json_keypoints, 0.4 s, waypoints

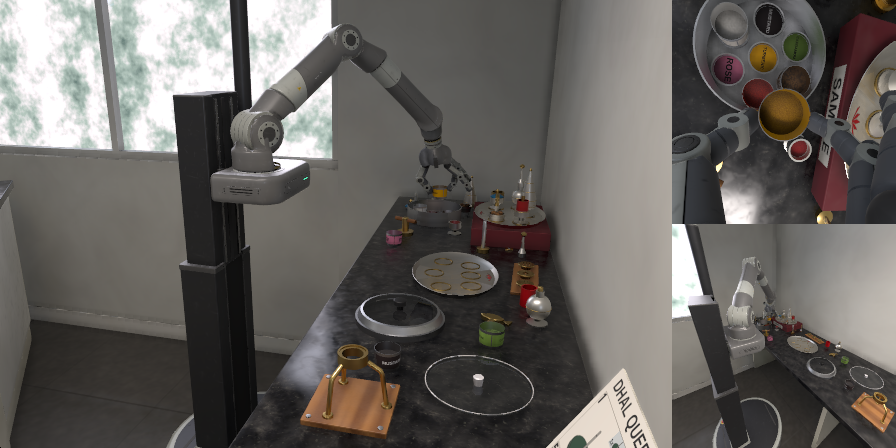R 506 558 153, 12 37 -92, 97 15 18, 47, tips 0 -37 176, 30 103 173, 0 34 178, -30 101 173. Base. Camera 764 -1422 604, -30 91 -29, 95 31 -1
{"arm": {"points": [491.8, 513.8, 263.5, 473.0, 552.9, 146.7, 538.4, 563.1, 159.0], "thumb": [0.0, -37.1, 176.0], "index": [30.3, 103.4, 172.7], "middle": [0.0, 33.5, 177.9], "ring": [-30.3, 101.2, 172.9]}, "base": [0.0, 0.0, 0.000]}

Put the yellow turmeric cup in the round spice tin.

{"arm": {"points": [469.8, 587.9, 239.9, 452.5, 625.9, 124.3, 502.0, 641.8, 134.3], "thumb": [0.0, -31.7, 175.0], "index": [30.3, 103.3, 172.8], "middle": [0.0, 25.8, 175.8], "ring": [-30.3, 100.9, 173.1]}, "base": [0.1, 0.0, 0.000]}
